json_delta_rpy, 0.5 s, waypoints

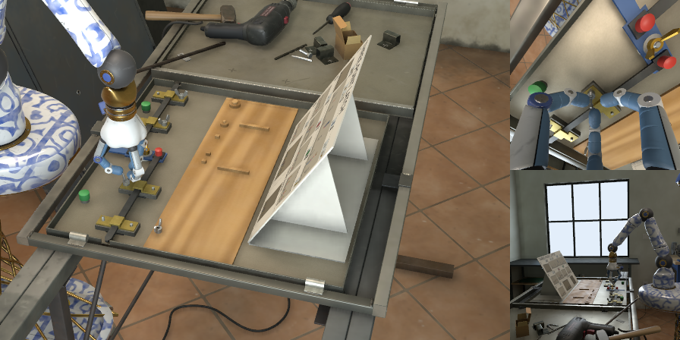R 408 -72 943, 1 0 -100, 95 30 1, 18, tips 0 -17 132, 15 9 133, -14 8 132. Base. Camera 1014 -1362 2024, -20 77 -61, 97 26 1

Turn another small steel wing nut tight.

{"arm": {"position": {"x": 0.9, "y": -0.8, "z": -15.9}, "rotation": {"roll": 0.0, "pitch": 0.1, "yaw": -6.2}, "grip": 0.13, "thumb": {"thumb_x": 0.0, "thumb_y": 0.0, "thumb_z": -0.3}, "index": {"index_x": 0.1, "index_y": 0.1, "index_z": 0.1}, "middle": {"middle_x": -0.6, "middle_y": 0.3, "middle_z": 0.6}}, "base": {"forward": 0.0, "left": -0.1, "turn_left": 0.0}}
